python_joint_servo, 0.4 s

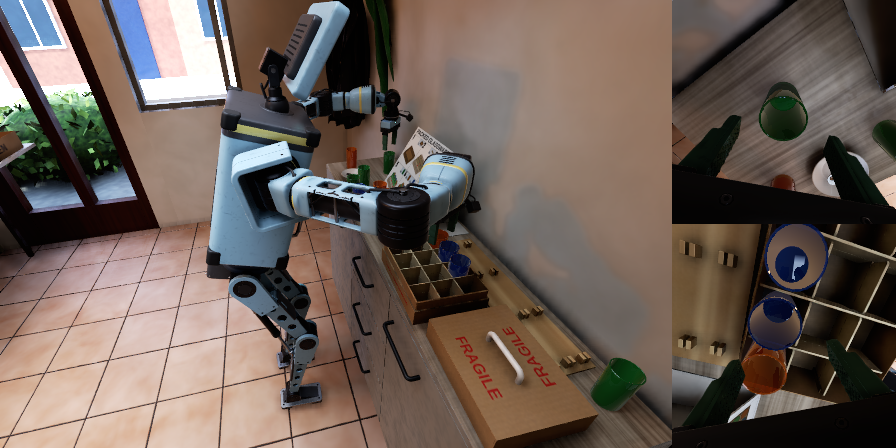R joints 118 55 -100 104 95 -86 -69, 480 -302 136, 0 0 -100, -89 -46 0, 82. L joints 111 47 -91 65 -88 92 -30, 591 407 142, 0 -1 -100, -74 -67 0, 82. Torso joints 469. Base. Camera 24 -977 689, 17 81 -56, 97 -23 -3
right.servo_j([2.064, 0.967, -1.753, 1.813, 1.656, -1.506, -1.213])
right.gripper.move(0.082)
left.servo_j([1.943, 0.817, -1.595, 1.130, -1.539, 1.598, -0.518])
left.gripper.move(0.082)
torso.move(0.469)
base.move(0.000, 0.000, 0.000)

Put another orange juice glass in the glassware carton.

right.servo_j([2.092, 0.744, -1.763, 1.860, 1.695, -1.469, -0.643])
left.servo_j([1.952, 0.820, -1.592, 1.136, -1.539, 1.603, -0.515])
torso.move(0.467)
